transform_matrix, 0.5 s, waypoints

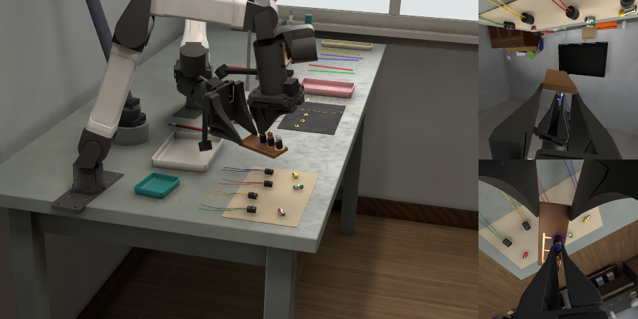R 396 -159 143, 14 16 -98, 16 97 19, 10. L 354 -140 110, 89 -41 -21, 45 86 23, 41. Camera 864 -1654 714, -30 87 -38, 94 34 3
right matrix: -0.977 0.160 0.143 0.396 0.183 0.969 0.164 -0.159 -0.113 0.186 -0.976 0.143; gripper: 0.010
left matrix: -0.086 0.453 0.888 0.354 0.301 0.861 -0.410 -0.140 -0.950 0.232 -0.210 0.110; gripper: 0.041

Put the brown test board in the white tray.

right matrix: -0.846 0.510 0.156 0.395 0.532 0.831 0.163 -0.160 -0.047 0.221 -0.974 0.143; gripper: 0.006
left matrix: -0.085 0.456 0.886 0.354 0.303 0.859 -0.413 -0.140 -0.949 0.233 -0.211 0.110; gripper: 0.031
